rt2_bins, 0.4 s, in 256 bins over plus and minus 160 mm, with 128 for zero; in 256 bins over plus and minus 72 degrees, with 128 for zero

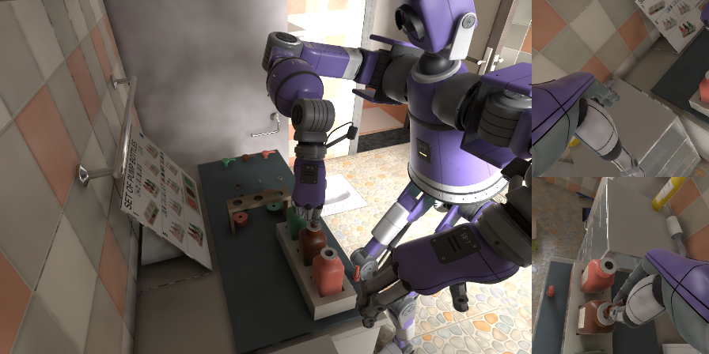R 457 99 1014, -11 -14 -98, 57 81 -18, 0, tips 15 36 124, 16 55 126, 7 45 63, -10 42 56. L 492 393 1122, 0 0 -100, -89 46 0, 96, tips 15 12 123, 21 -106 124, 4 -106 125, -13 -107 122. Base. Camera 744 548 1497, -30 -76 -57, -92 40 -5

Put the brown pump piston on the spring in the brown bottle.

0 125 124 123 143 117 127 255 128 128 128 128 128 128 128 128 128 128 128 128 128 128 128 128 128 128 0 128 128 128 128 128 128 128 128 128 128 128 128 128 128 128
